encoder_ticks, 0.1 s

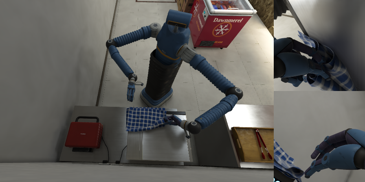R joints 86 22 -93 107 -28 -43 109, 745 246 1237, 65 64 -41, 29 29 91, 23, tips 15 23 145, 23 62 142, 6 62 142, -11 63 137. L joints 126 84 -121 93 -32 70 10, 684 566 1242, 79 -51 -34, 61 67 42, 0, tips 15 -38 144, 23 -51 142, 1 -43 141, -10 -35 58. Torso joints 461. Camera 1007 640 2267, -30 -37 -88, -77 64 0
3030,2297,992,3260,1733,1558,3293,23,15,23,145,23,62,142,6,62,142,-11,63,137,3478,3000,672,3108,1679,2842,2156,0,15,-38,144,23,-51,142,1,-43,141,-10,-35,58,461

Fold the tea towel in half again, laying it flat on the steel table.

3021,2271,993,3224,1717,1565,3303,26,15,21,144,23,62,143,6,62,142,-11,62,137,3478,3001,673,3110,1678,2842,2158,0,17,-68,137,20,-36,135,5,-31,133,-10,-35,58,461
